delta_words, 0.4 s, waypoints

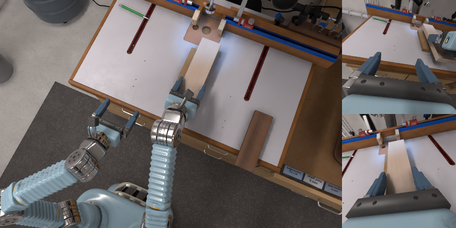R 50 894 328, 35 47 81, 92 -1 -40, 69. L -179 888 247, 37 41 83, 91 0 -41, 94. Camera 1952, -2 97 25, 100 2 0

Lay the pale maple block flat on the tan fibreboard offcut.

R left 14 down 10 away 31 tipaway 0 close 22 L tipaway 0
